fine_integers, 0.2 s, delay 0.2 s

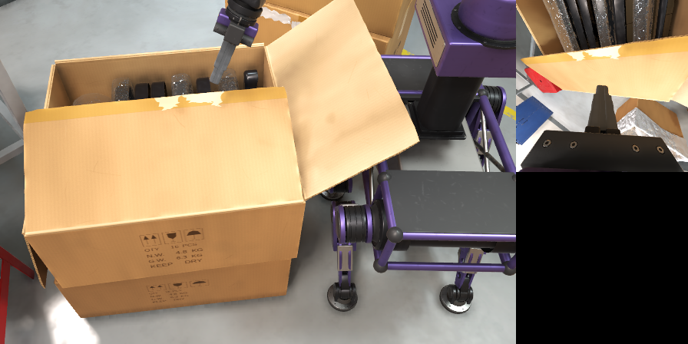R 31 -538 736, 24 -38 -89, 14 92 -36, 0. Camera 815 -443 1416, -61 0 -79, -2 100 1
3149,-53832,73623,1297,28181,-5491,0

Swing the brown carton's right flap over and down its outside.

-3211,-57740,66965,1614,27421,-6423,0
